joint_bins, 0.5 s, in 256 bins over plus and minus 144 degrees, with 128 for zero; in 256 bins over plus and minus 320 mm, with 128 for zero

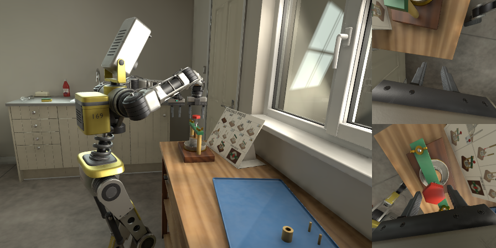R joints 113 -7 -124 49 131 -81 168, 537 21 242, 0 0 -100, 84 -55 0, 64. L joints 99 39 -100 71 98 -88 -87, 548 266 201, 0 0 -100, -88 47 0, 36. Torso joints 425. Base. Camera -328 -1094 546, 56 79 -24, 82 -57 3

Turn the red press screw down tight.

127 129 131 128 125 127 114 148 128 128 128 128 128 128 128 84 128 128 128 128
